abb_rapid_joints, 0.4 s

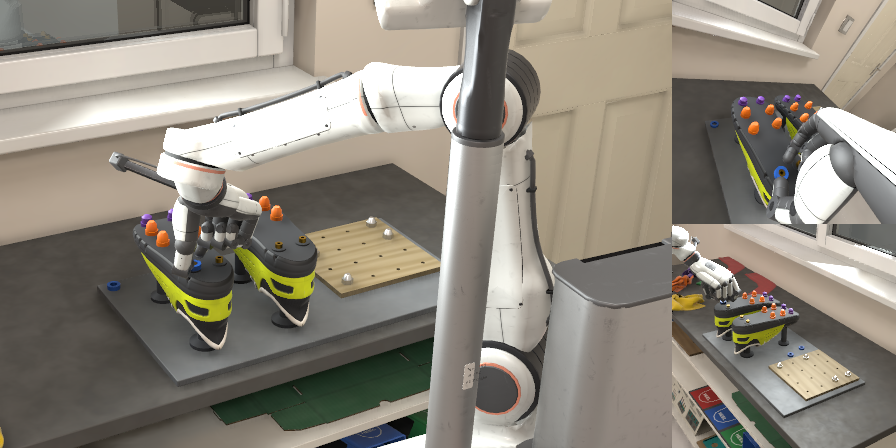R joints -43 2 114 -66 71 94, 531 246 165, 16 11 -98, 71 -71 4, 13, tips 24 42 154, 25 90 157, 9 63 94, -14 59 83, -31 57 76. Torso joints 395. Base. Camera -916 758 981, 80 -42 -44, -45 -89 4
MoveAbsJ [-42.7,1.8,114.3,-65.5,70.8,94.2], vmax, fine, tool0;
g_MoveTo 12.6;
Set_thumb [24.5,42.4,154.3];
Set_index [24.6,90.1,156.6];
Set_middle [9.1,62.5,94.1];
Set_ring [-14.5,58.8,83.4];
Set_little [-31.2,57.3,76.1];
Set_torso [394.7];
Set_base [0.0,0.0,0.0];

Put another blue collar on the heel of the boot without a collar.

MoveAbsJ [-40.6,-0.6,112.9,-57.4,68.7,80.8], vmax, fine, tool0;
g_MoveTo 13.9;
Set_thumb [24.4,41.9,154.4];
Set_index [24.2,91.5,156.6];
Set_middle [9.1,62.0,103.9];
Set_ring [-14.4,58.3,88.6];
Set_little [-29.9,54.9,81.7];
